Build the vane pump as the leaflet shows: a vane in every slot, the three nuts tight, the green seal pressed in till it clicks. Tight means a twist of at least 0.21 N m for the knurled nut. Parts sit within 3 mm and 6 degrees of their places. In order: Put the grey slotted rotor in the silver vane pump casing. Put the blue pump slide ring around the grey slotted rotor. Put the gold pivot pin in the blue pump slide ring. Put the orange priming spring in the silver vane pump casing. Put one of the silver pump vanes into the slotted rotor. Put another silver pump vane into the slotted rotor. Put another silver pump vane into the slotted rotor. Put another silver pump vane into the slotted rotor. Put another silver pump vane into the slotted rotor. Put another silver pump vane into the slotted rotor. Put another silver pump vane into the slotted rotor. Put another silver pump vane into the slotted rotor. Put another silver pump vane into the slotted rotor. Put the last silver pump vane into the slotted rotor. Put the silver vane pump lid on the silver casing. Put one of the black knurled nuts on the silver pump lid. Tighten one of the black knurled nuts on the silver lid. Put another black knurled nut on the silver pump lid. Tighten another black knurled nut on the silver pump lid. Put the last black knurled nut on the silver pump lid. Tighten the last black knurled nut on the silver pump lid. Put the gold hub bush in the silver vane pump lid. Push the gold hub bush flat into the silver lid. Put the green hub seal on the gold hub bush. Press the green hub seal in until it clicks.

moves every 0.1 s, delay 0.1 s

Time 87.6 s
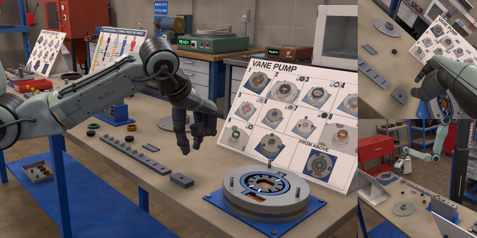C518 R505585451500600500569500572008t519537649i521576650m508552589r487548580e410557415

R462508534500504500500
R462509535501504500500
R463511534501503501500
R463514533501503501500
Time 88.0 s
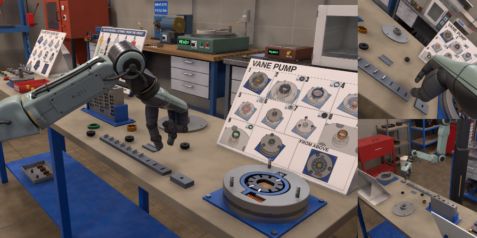C518 R488589466500600500574500568008t519537649i521576650m508552589r487548580e394560415

R465517532501503500500
R470520526501502500500
R480522518501502500500
R490520510
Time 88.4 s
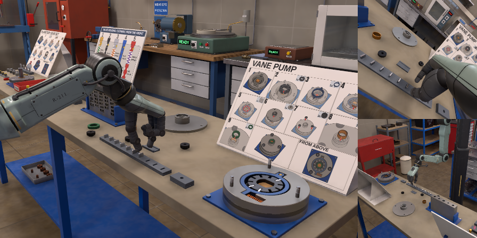C518 R474597479500600500576500565008t519537649i521576650m508552589r487548580e385560411

R496516503
R499510500
hold
hold
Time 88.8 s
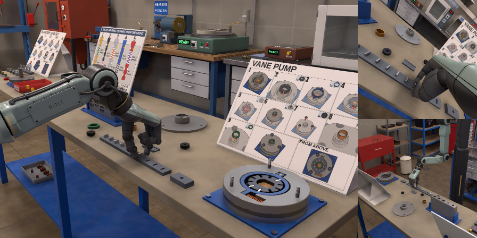C518 R472603481500600500577500564008t519537649i521576650m508552589r487548580e383560409

hold
R501500500t500504500i500496500
R501501500t500505500i500494500
R500500500t500505500i501494500
Rt500505500i501493500
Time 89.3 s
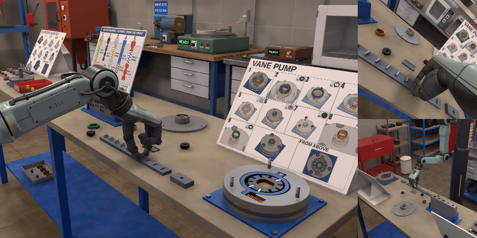C518 R473603481500600501577499564004t519540649i521573651m508552589r487548580e383560409

Rt500505500i501493500
R500499500t501503499i501495498
R500494500t501507497i501492496m500500497r500500497
R502489499t501508497i501492496m500499496r500500496
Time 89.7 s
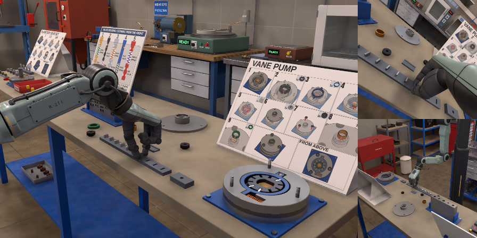C518 R473602481500600501577499564001t519541649i521570651m508552589r487548580e383560409

R510482494500499501500t501510497i501491497
R519478488500498501500i501492498m500500496r500500496
R529479482499497500500m500500496
R537482478499497500500t501509498i501491498m500500496r500500497
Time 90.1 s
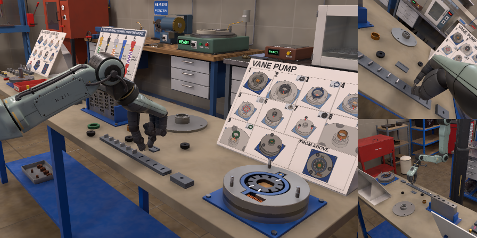C518 R478594477500600501575500566000t519541649i521570650m508552584r487548574e386560411

R541485475500497500500m500500496r500501497
R542487474500497500500
R542489475499496500500m500500496r500501497
R542491475499496500500
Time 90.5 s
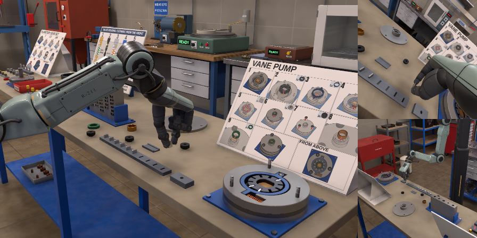C518 R497588466500600501572500570000t519541649i521570651m508552580r487549571e399559416

R542492474500497500500m500501497r500501497
R542493474500497499500
R542495475499497499500
R542496474499497500500m500501499r500502499
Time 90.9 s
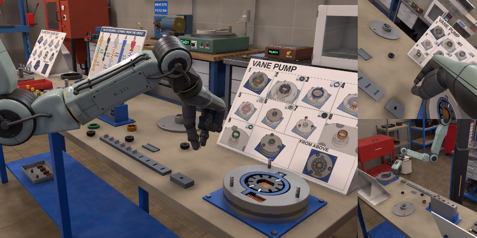C518 R515585454500600501568500574001t519541649i521570651m508553577r487550568e416556417

R542497474500496500500
R542498474500496499500
R542500474499497499500
R541502475499497499500
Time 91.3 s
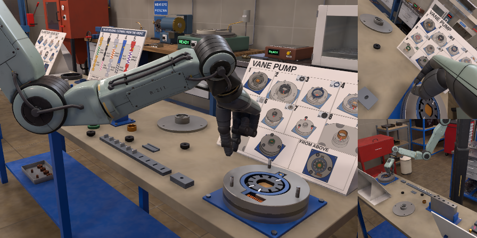C518 R534584443499600500563500578001t519541649i521570651m508554576r487552567e434548414

R539506476500497499500
R535510478500497499500
R524512485
R513513493
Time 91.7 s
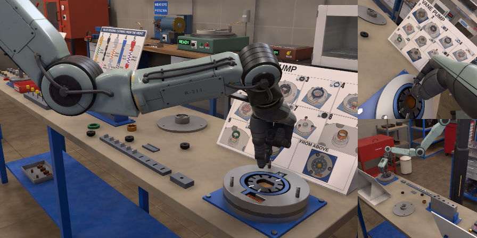C518 R551587432499600500559500581001t519541649i521570651m508554576r487552567e450538409

R504509498
hold
hold
hold
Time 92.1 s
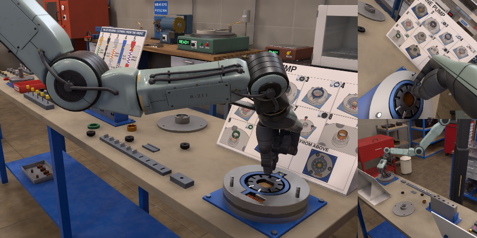C518 R553590431500600500559500580001t519541649i521570651m508554576r487552567e453535408

R502502500500499500500
R503505499500498500500
R502506499
R500505500
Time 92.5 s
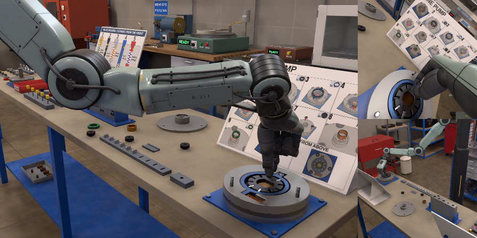C518 R553592431500600500558500581001t519541649i521570651m508554576r487552567e454535408

R500503500
hold
hold
Rt501507498i501493498
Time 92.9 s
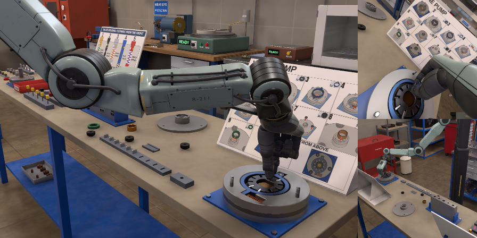C518 R554593431500600500558500582001t519541649i521570651m508554576r487552567e454534408

Rt500502499i500498499
Rt500499500i500501500
hold
Rt500499500i500501500
